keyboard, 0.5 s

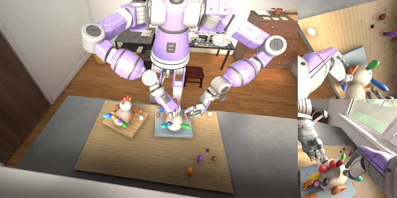R 117 593 468, 20 98 4, 60 -9 -79, 0, tips 15 36 124, 16 58 126, 7 44 74, -10 41 66. L 204 643 508, -93 28 -23, -29 -96 2, 16, tips 15 -25 124, 15 -67 125, 7 -45 62, -10 -43 55. Base. Camera 728, 0 72 70, 100 0 0

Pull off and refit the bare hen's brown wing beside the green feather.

R> f5 L> a1 f2 w3 k3 q2 l1 x15
